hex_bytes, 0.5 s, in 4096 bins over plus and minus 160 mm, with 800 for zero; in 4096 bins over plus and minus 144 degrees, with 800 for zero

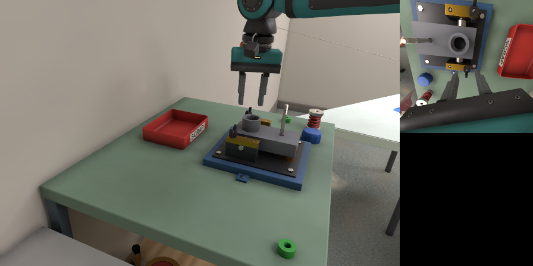R 133 227 676, 0 100 1, -100 0 9, 36. Camera 1190, 2 43 90, 100 -4 0

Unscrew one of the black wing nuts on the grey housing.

7FE80B873801807807AB1
